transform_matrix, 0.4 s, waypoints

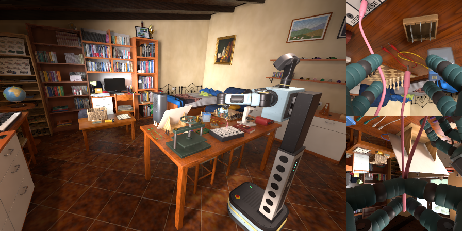R 566 -93 1104, 62 61 -50, -70 71 0, 0, tips 19 -4 110, 19 6 109, -19 7 129, -19 -7 129. L 562 -13 959, 45 -45 -77, 71 70 0, 47, tips 18 31 131, 19 -32 131, -19 -34 131, -19 32 131. Base. Camera -393 1306 1457, 78 -54 -33, -55 -83 4
right matrix: -0.354 -0.704 0.615 0.566 -0.350 0.710 0.611 -0.093 -0.867 0.001 -0.498 1.104; gripper: 0.000; thumb: 0.019 -0.004 0.110; index: 0.019 0.006 0.109; middle: -0.019 0.007 0.129; ring: -0.019 -0.007 0.129
left matrix: -0.541 0.710 0.451 0.562 0.545 0.705 -0.455 -0.013 -0.641 0.000 -0.768 0.959; gripper: 0.047; thumb: 0.018 0.031 0.131; index: 0.019 -0.032 0.131; middle: -0.019 -0.034 0.131; ring: -0.019 0.032 0.131
base: 0.000 0.000 0.000

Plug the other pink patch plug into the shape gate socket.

right matrix: -0.355 -0.704 0.615 0.566 -0.350 0.710 0.611 -0.093 -0.867 0.002 -0.498 1.104; thumb: 0.019 0.010 0.097; index: 0.019 -0.015 0.088; middle: -0.019 0.003 0.128; ring: -0.019 -0.003 0.128
left matrix: -0.539 0.710 0.454 0.563 0.541 0.705 -0.459 -0.013 -0.646 -0.002 -0.763 0.959; index: 0.019 -0.031 0.131; middle: -0.019 -0.031 0.131
